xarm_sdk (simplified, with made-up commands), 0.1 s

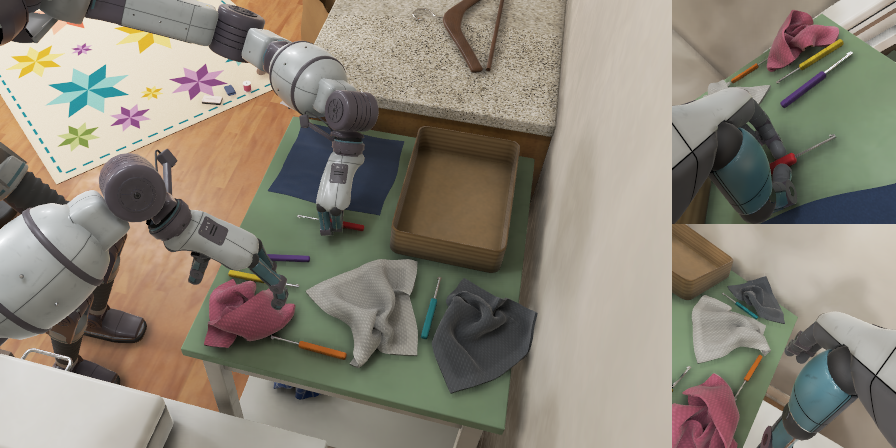R 699 -291 208, 0 0 -100, 100 0 0, 119, tips 21 -14 152, 30 130 154, 6 130 155. L 777 36 4, 0 0 -100, -7 100 0, 1, tips 24 -42 133, 27 -71 135, 9 -55 81. Camera 1004 -855 1079, -16 63 -76, 97 23 -1
right.set_servo_cartesian([698.9, -291.3, 208.2, 180.0, 0.0, 90.0])
right.set_gripper_position(850)
right.move_thumb(21.3, -13.6, 151.9)
right.move_index(30.0, 129.6, 153.6)
right.move_middle(5.7, 130.2, 154.5)
left.set_servo_cartesian([777.3, 36.1, 4.0, -179.9, 0.0, -175.9])
left.set_gripper_position(7)
left.move_thumb(24.2, -41.6, 132.9)
left.move_index(27.1, -70.9, 135.2)
left.move_middle(8.6, -54.9, 81.3)

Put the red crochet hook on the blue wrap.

right.set_servo_cartesian([698.8, -291.3, 208.4, 179.9, 0.0, 90.0])
left.set_servo_cartesian([777.4, 36.1, 13.0, -179.8, 0.2, -176.1])
left.set_gripper_position(0)
left.move_thumb(24.2, -44.9, 132.0)
left.move_index(27.2, -68.0, 134.0)
left.move_middle(8.6, -55.0, 81.3)
